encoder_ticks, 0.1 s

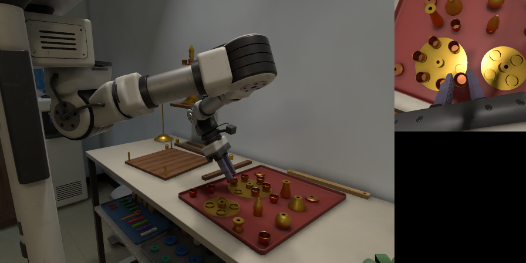R joints 55 107 -107 130 73 -89 -39, 651 -62 69, 22 -45 -87, -91 -42 -1, 27. Torso joints 608. Base. Camera 81 -573 387, 63 75 -22, 77 -64 -1
2675,3268,833,3529,2875,1036,1610,27,608,0,0,2048

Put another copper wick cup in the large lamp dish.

2683,3266,829,3520,2868,1044,1596,15,608,0,0,2048
